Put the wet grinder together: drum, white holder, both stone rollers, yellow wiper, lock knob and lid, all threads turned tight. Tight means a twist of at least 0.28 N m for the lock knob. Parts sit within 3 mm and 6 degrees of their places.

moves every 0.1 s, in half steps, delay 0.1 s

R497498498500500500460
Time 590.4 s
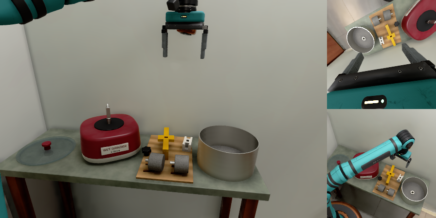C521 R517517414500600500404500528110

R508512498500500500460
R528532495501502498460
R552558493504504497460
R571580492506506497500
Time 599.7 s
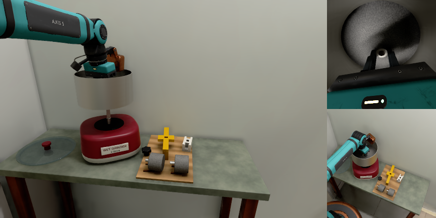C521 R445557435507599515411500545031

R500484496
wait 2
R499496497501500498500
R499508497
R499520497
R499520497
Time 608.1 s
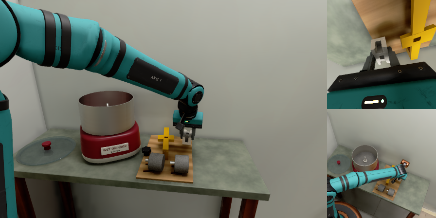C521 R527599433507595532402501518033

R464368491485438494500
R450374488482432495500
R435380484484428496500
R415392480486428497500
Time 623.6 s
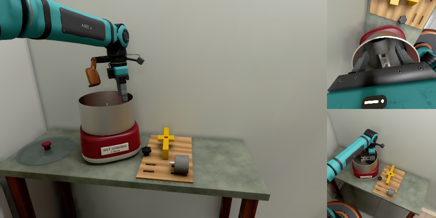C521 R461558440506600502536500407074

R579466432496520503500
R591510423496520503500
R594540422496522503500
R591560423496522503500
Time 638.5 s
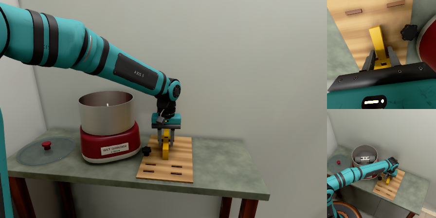C521 R504605426500600500400500503036

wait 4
R498498499500500500492
hold
hold
R498468499
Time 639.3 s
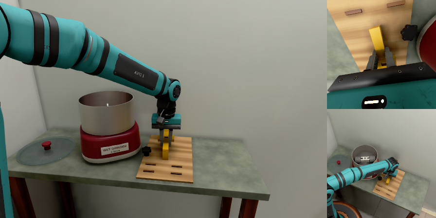C521 R504606426500600500400500503021

R498438499500498500500
R498400499500494500500
R497378498500490500500
R494366499500486500500
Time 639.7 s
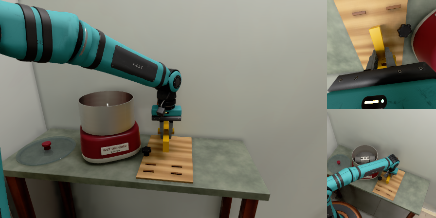C521 R504594426500600500400500501021

R485364498500482500500
R474366501500480500500
R461368501500480500500
R442378502500482500500
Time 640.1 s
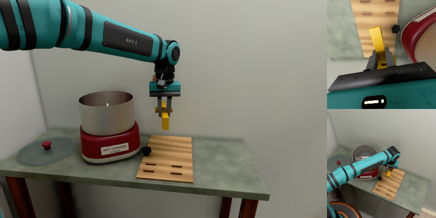C521 R501570426500600500400500490021

R424388501500482500500
R404406504500482500500
R390426505500480500500
R378446505500480500500
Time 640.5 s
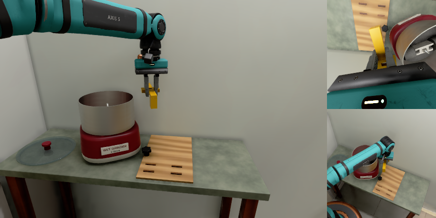C521 R488552427500600500402500479021

R371462506499482502500
R366472505501482503500
R369480505501482503500
R382492503502486501500
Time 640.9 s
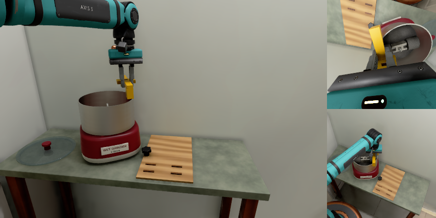C521 R465545428501600500406500467021

R401508502502490501500
R435526502
R468534500499498502500
R490528501
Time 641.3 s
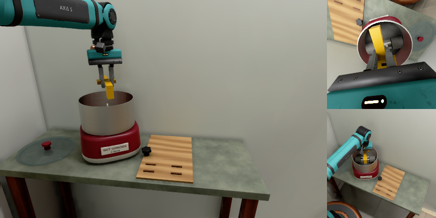C521 R449547428501600500408501462021

hold
hold
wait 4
R502498497
hold
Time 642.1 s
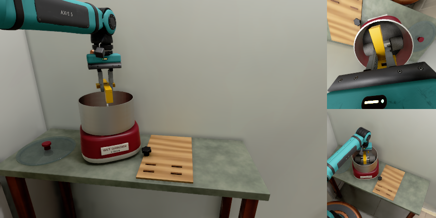C521 R448550429500600499408500462021

hold
hold
R498514499
R499528497500498500500
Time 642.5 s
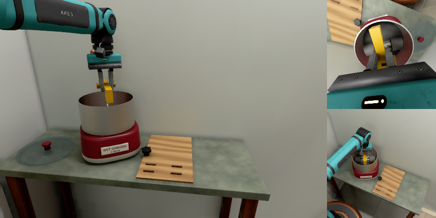C521 R449550428500600500408500462021

R499542497
R499544497
R499546497
R498546499
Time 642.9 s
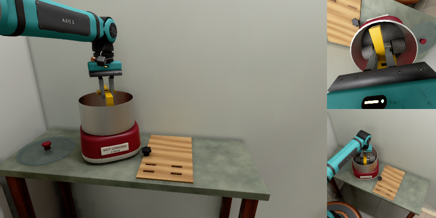C521 R449557428500600499408500461021

R500544500
R500542500
R499538497
R499532497502500501500
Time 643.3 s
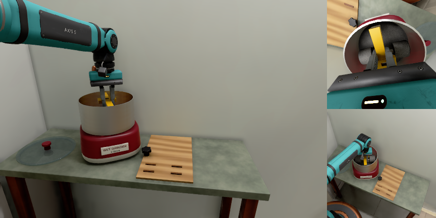C521 R449565429500600499408500461021

R499526497
R501524498
R499524497
R499520497
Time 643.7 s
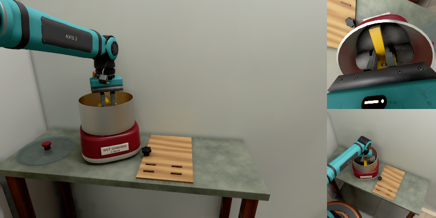C521 R449571428500600500408500461021

R499512497
hold
hold
hold
R499498497500500500511
